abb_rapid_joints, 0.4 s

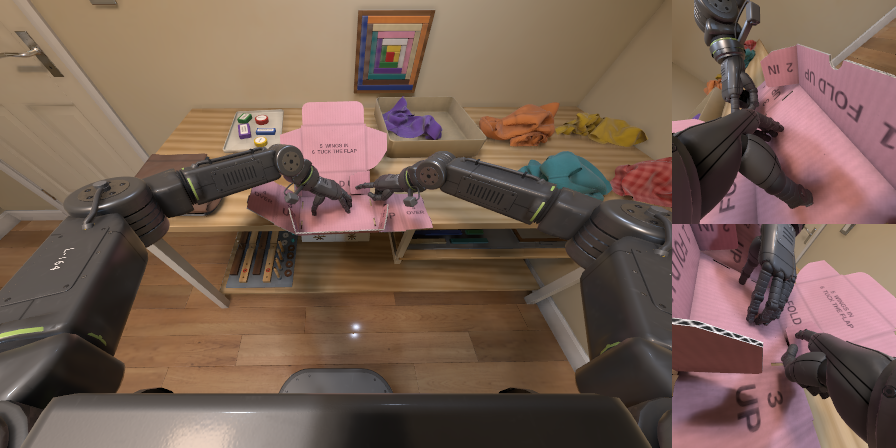R joints 76 45 -89 90 85 -40 -8, 582 -128 811, 5 6 -100, 63 77 8, 0, tips 26 70 74, 21 118 84, 5 33 54, -8 32 50, -17 31 46. L joints 78 28 -90 80 104 -50 -40, 548 15 813, 1 -2 -100, -12 99 -2, 81, tips 13 8 103, 18 -89 104, 3 -90 105, -10 -90 102, -23 -87 86. Torso joints 630. Base. Head 0 52. Camera 126 1 1293, 62 0 -79, 0 -100 0
T_ROB_R: MoveAbsJ [75.5,44.8,-89.0,89.7,84.9,-39.7,-7.9], vmax, fine, tool0;
T_ROB_R: g_MoveTo 0.0;
T_ROB_R: Set_thumb [25.8,70.0,73.5];
T_ROB_R: Set_index [20.9,117.8,84.4];
T_ROB_R: Set_middle [4.6,33.4,53.8];
T_ROB_R: Set_ring [-7.8,31.6,49.5];
T_ROB_R: Set_little [-17.4,31.5,45.6];
T_ROB_L: MoveAbsJ [78.2,27.7,-90.4,79.8,104.1,-50.5,-40.2], vmax, fine, tool0;
T_ROB_L: g_MoveTo 80.6;
T_ROB_L: Set_thumb [13.1,7.6,103.0];
T_ROB_L: Set_index [17.9,-89.1,104.2];
T_ROB_L: Set_middle [3.3,-89.8,104.8];
T_ROB_L: Set_ring [-10.3,-89.7,102.5];
T_ROB_L: Set_little [-23.2,-87.0,86.2];
Set_torso [629.7];
Set_base [0.0,0.0,0.0];
Set_head [0.0,51.9];

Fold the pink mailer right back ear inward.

T_ROB_R: MoveAbsJ [70.8,46.7,-77.5,75.3,112.5,-50.2,-50.7], vmax, fine, tool0;
T_ROB_R: g_MoveTo 0.2;
T_ROB_R: Set_thumb [25.8,70.1,73.6];
T_ROB_R: Set_index [23.1,123.6,76.5];
T_ROB_R: Set_middle [4.7,33.4,53.7];
T_ROB_R: Set_ring [-7.9,31.6,49.6];
T_ROB_R: Set_little [-17.2,31.5,45.5];
T_ROB_L: MoveAbsJ [78.0,26.8,-91.2,78.5,103.7,-51.1,-40.1], vmax, fine, tool0;
T_ROB_L: g_MoveTo 80.5;
T_ROB_L: Set_thumb [13.5,5.8,103.4];
T_ROB_L: Set_index [18.1,-89.2,104.4];
T_ROB_L: Set_middle [2.3,-91.9,106.8];
T_ROB_L: Set_ring [-9.9,-89.0,102.2];
T_ROB_L: Set_little [-23.3,-88.2,85.8];
Set_torso [628.7];
Set_base [0.1,0.0,0.0];
